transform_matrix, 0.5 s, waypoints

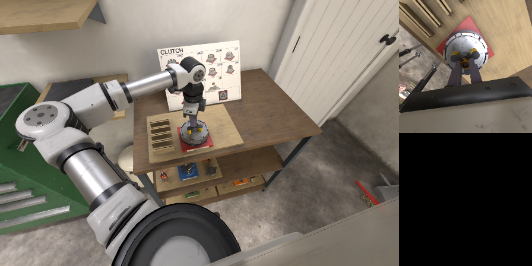R 682 -131 117, 0 1 -100, 87 -49 0, 18. Camera 243 -22 591, 61 -18 -77, -29 -96 0
matrix: 0.486 0.874 -0.001 0.682 0.874 -0.486 0.007 -0.131 0.006 -0.004 -1.000 0.117; gripper: 0.018

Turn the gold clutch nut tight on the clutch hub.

matrix: 1.000 -0.026 0.002 0.681 -0.026 -1.000 0.006 -0.131 0.002 -0.006 -1.000 0.117; gripper: 0.000
